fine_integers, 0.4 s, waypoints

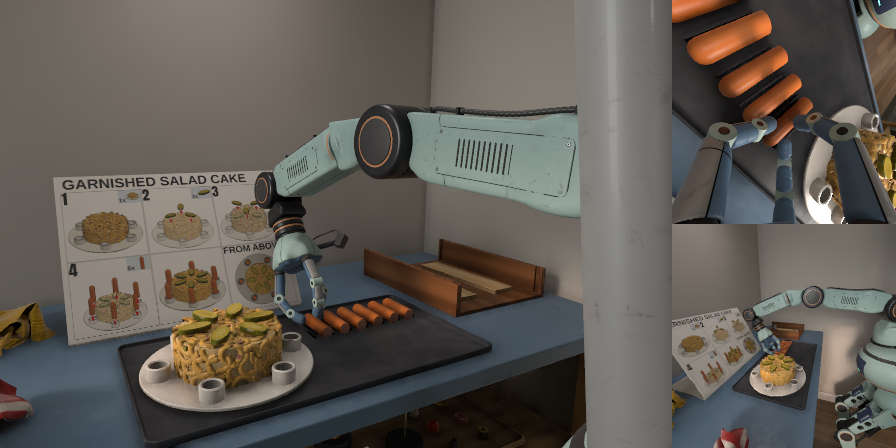R 528 94 30, -57 0 -82, -41 87 28, 24, tips 0 -18 145, 18 10 146, -17 10 146. Base. Camera -219 473 352, 85 -49 -19, -49 -87 1
52822,9371,2972,6564,-24571,-2012,2355,0,-1835,14532,1820,1009,14631,-1728,1037,14625,0,0,0

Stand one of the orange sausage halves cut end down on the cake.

52804,9480,2643,6576,-24562,-2082,936,0,-1052,14497,2476,1443,14729,-1219,521,14414,-6,6,0
